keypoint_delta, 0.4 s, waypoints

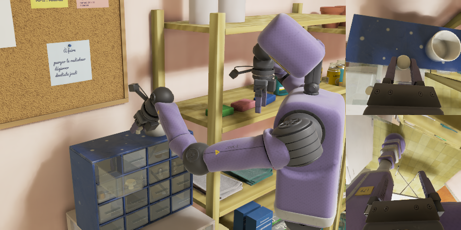R 280 358 1180, 0 100 0, 41 0 91, 68. L -113 415 1139, -45 71 55, 78 0 63, 30. Camera 779, 0 31 95, 100 1 0

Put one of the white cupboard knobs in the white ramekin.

R500500500 L543494600493490503506490518
